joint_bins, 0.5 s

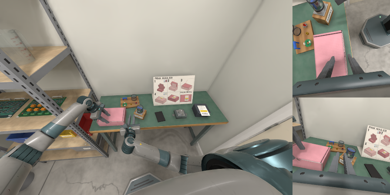R joints 8 7 -55 107 -54 -79 65, 573 -48 972, 91 -23 -34, -22 -97 6, 18. L joints 48 30 -59 84 64 -79 -62, 647 147 923, 4 -28 -96, -97 23 -11, 54. Torso joints 910. Base. Head -18 46. Camera 133 -21 1636, 66 -22 -72, -31 -95 0

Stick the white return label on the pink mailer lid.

114 184 127 160 132 131 102 60 123 138 142 156 122 127 184 108 128 128 128 128 128 128
